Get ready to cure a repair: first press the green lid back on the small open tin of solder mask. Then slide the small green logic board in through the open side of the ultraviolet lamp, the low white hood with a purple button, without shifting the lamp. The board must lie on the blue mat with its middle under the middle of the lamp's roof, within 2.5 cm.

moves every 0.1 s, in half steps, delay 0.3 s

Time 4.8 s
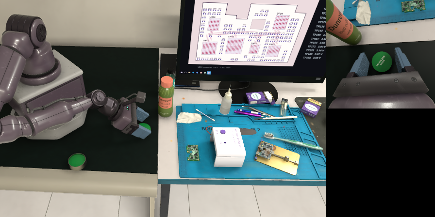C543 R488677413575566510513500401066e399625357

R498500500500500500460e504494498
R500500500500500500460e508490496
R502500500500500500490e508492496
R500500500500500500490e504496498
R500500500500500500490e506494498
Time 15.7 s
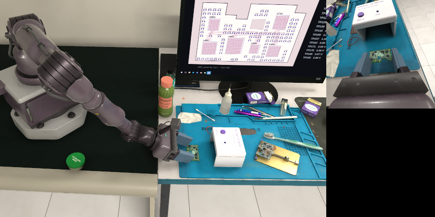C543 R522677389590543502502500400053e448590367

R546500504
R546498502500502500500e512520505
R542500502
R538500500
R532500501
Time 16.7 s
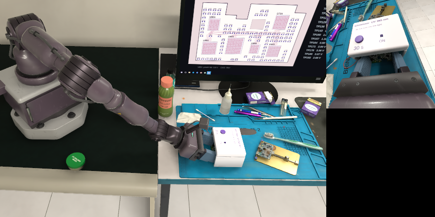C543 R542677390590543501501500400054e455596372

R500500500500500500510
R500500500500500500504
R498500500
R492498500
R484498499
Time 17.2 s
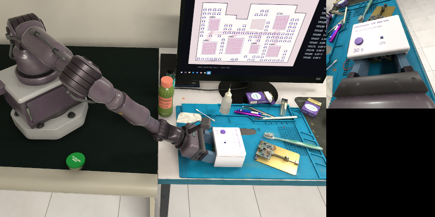C543 R542677390590543501501500400064e455596372

R470496499
R458494498
R446482500500500506500
R442468499499500512510
R448454500499500518500
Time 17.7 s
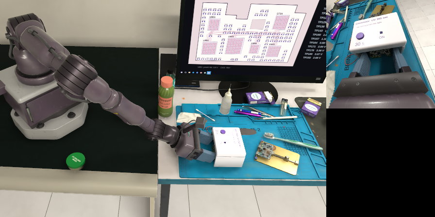C543 R539676390590543501501500400058e454595371

R458448498501500522513e483406521
R472452499501500520500
R484464501499500514500
R494482502
R498494500500500502500
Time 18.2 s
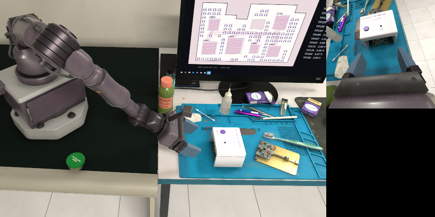C543 R524665390584555501501500400080e447578371

hold
hold
hold
hold
hold
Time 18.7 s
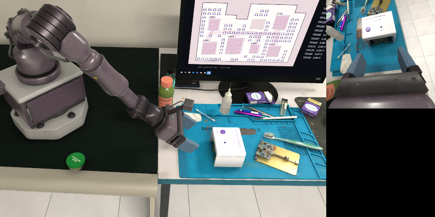C543 R523662390581559501501500400080e446570374

hold
hold
hold
hold
hold
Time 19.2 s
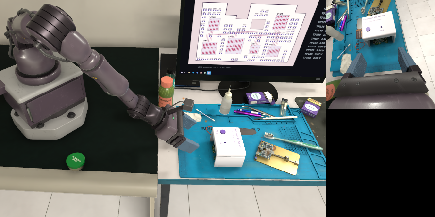C543 R523662390581559501501500400080e446570374

done
